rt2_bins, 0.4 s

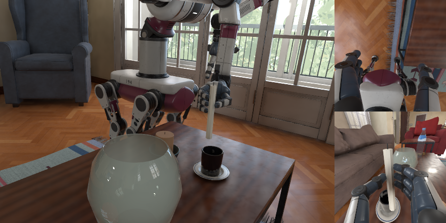R 654 -418 218, 36 -93 -12, -93 -36 1, 14, tips 0 -17 144, 23 15 146, 0 15 146, -23 14 146. L 460 -35 247, 0 0 -100, 0 -100 0, 126, tips 0 76 145, 23 -74 147, 0 -74 147, -23 -74 147. Camera 1004 -1091 424, -59 75 -31, 78 63 5

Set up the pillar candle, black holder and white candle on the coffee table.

0 141 123 135 111 122 129 255 128 128 128 128 128 128 128 128 128 128 128 128 128 128 128 128 128 128 0 128 128 128 128 128 128 128 128 128 128 128 128
